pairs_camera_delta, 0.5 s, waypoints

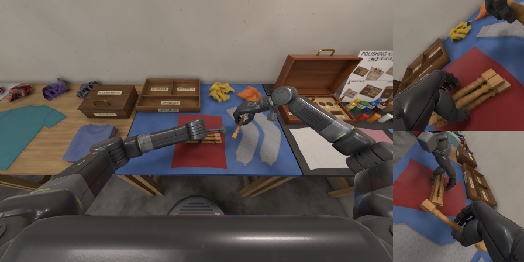R 225 -45 663, -1 58 82, -90 -36 25, 15, tips 15 32 124, 21 62 125, 4 62 125, -12 60 122, -28 60 109. L 19 24 702, 1 58 82, -3 82 -58, 63, tips 15 -7 124, 21 -85 126, 4 -85 126, -12 -86 122, -28 -87 109. Base. Head 0 54. Camera 623, 0 -58 -82

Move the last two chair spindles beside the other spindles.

R: position x=+0 y=+0 z=+0 grip=-15 thumb thumb_x=-1 thumb_y=+12 thumb_z=-4 index index_x=+0 index_y=-6 index_z=-2 middle middle_x=-1 middle_y=-3 middle_z=-1 ring ring_x=+1 ring_y=-3 ring_z=-1 little little_x=+0 little_y=+1 little_z=+0 | L: position x=+0 y=-6 z=-9 grip=-1 thumb thumb_x=+0 thumb_y=-1 thumb_z=+0 index index_x=+0 index_y=+0 index_z=+0 middle middle_x=+0 middle_y=+0 middle_z=+0 ring ring_x=+0 ring_y=+0 ring_z=+0 little little_x=+0 little_y=-2 little_z=-1 | base forward=+0 left=+0 turn_left=+0.0
